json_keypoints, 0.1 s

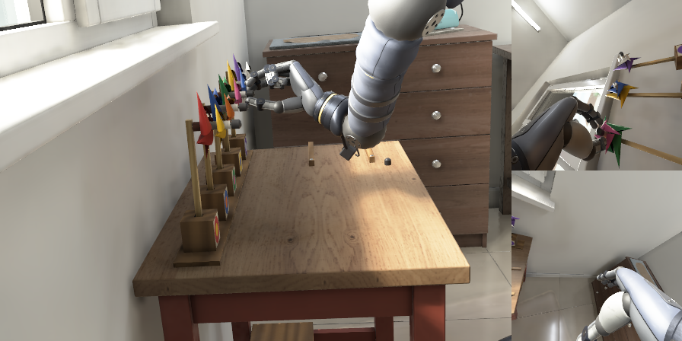R 545 -226 419, 0 0 -100, 100 0 0, 96, tips 15 -12 123, 21 106 124, 4 106 125, -13 107 122, -28 104 102. L 548 384 198, 82 57 -1, -43 61 -67, 21, tips 15 -29 124, 24 -65 125, 7 -64 125, -10 -41 64, -21 -39 58. Base. Camera -214 1243 393, 64 -71 -29, -76 -65 -8
{"right": {"points": [544.9, -225.8, 539.0, 486.9, -225.8, 419.0, 602.9, -225.9, 418.9], "thumb": [14.9, -12.1, 123.1], "index": [21.1, 105.6, 124.2], "middle": [4.0, 106.3, 125.3], "ring": [-12.5, 106.7, 121.6], "little": [-28.2, 104.4, 102.2]}, "left": {"points": [449.0, 316.2, 199.6, 539.0, 396.8, 184.7, 556.6, 371.9, 212.0], "thumb": [14.6, -28.6, 124.0], "index": [23.6, -64.7, 125.4], "middle": [6.9, -64.4, 125.0], "ring": [-9.8, -40.8, 63.6], "little": [-21.2, -38.9, 57.9]}, "base": [0.0, 0.0, 0.000]}

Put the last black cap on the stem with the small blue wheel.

{"right": {"thumb": [14.9, -12.0, 123.1]}, "left": {"points": [449.2, 316.4, 199.9, 539.3, 396.9, 185.2, 556.6, 372.3, 212.1], "thumb": [14.6, -28.6, 123.9], "index": [23.5, -64.8, 125.4], "middle": [5.9, -64.2, 125.0], "ring": [-9.8, -40.5, 66.5], "little": [-20.8, -38.8, 58.6]}}
